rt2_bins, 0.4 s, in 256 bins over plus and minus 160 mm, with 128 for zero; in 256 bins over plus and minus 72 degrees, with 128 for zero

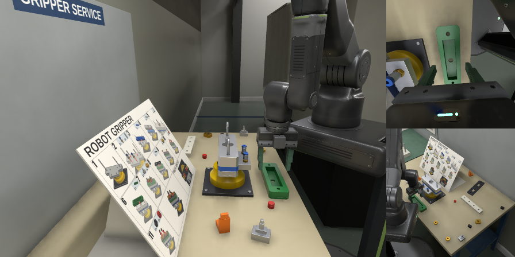R 112 250 840, 0 0 -100, -68 -73 0, 72. Base. Camera -294 848 1201, 77 -55 -32, -59 -81 -3

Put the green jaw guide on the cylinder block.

0 128 127 117 128 128 128 87 128 128 128
